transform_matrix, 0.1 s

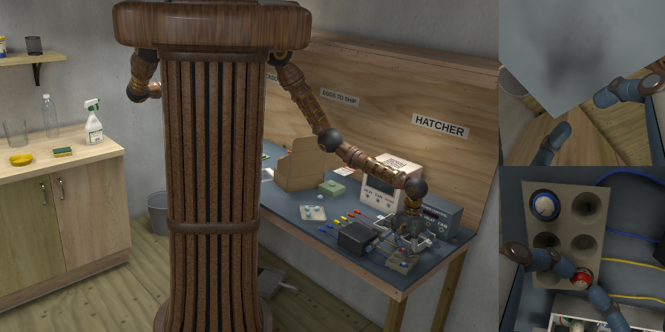R -248 -749 861, 0 0 -100, 100 7 0, 30, tips 0 -25 162, 146 0 158, 0 25 162, -146 0 157. L 729 89 1019, 0 -1 -100, -67 -74 1, 46, tips 0 32 163, 144 0 159, 0 -33 163, -146 0 157. Base. Camera -1605 -21 1858, 91 -7 -42, -6 -100 3
right matrix: -0.066 0.998 -0.002 -0.248 0.998 0.066 -0.001 -0.749 -0.001 -0.002 -1.000 0.861; gripper: 0.030; thumb: 0.000 -0.025 0.162; index: 0.146 0.000 0.158; middle: 0.000 0.025 0.162; ring: -0.146 0.000 0.157
left matrix: 0.743 -0.670 -0.003 0.729 -0.670 -0.743 -0.005 0.089 0.002 0.006 -1.000 1.019; gripper: 0.046; thumb: 0.000 0.032 0.163; index: 0.144 0.000 0.159; middle: 0.000 -0.033 0.163; ring: -0.146 0.000 0.157
base: 0.000 0.000 0.000

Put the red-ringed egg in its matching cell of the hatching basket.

right matrix: -0.066 0.998 -0.001 -0.247 0.998 0.066 -0.001 -0.750 -0.001 -0.001 -1.000 0.860; gripper: 0.023; thumb: 0.000 -0.021 0.163; middle: 0.000 0.021 0.163; ring: -0.145 0.000 0.158
left matrix: 0.743 -0.669 -0.002 0.729 -0.669 -0.743 -0.007 0.088 0.003 0.007 -1.000 1.019; thumb: 0.000 0.033 0.163; index: 0.147 0.000 0.156; ring: -0.146 0.000 0.158
